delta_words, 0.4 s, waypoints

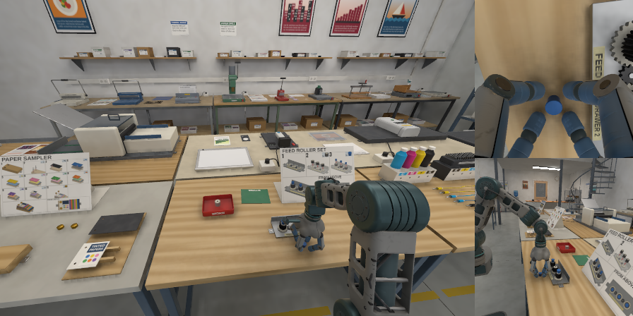R 280 683 485, 0 100 0, 70 0 71, 37, tips 0 -28 158, 28 0 158, 0 28 158, -28 0 157. Base. Camera 702, 0 49 87, 100 0 0

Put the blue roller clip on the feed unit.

R right 0 close 16t500510500i492500500m500492500r506500501
